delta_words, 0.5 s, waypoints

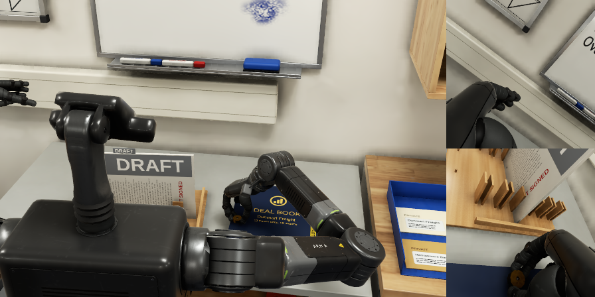R 35 894 1161, 0 100 -1, -80 1 60, 17, tips 14 30 124, 24 62 126, 6 62 125, -10 40 62, -21 40 56. L -509 571 1264, 85 30 43, 44 1 -90, 96, tips 15 12 123, 21 -106 124, 4 -106 125, -13 -107 122, -28 -104 102. Base. Camera 1823, 0 50 86, 100 1 0

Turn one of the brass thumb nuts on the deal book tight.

R right 0 cw 59 close 14t503509497i499494498m500496498r500501496l500500497 L right 0 B500500500
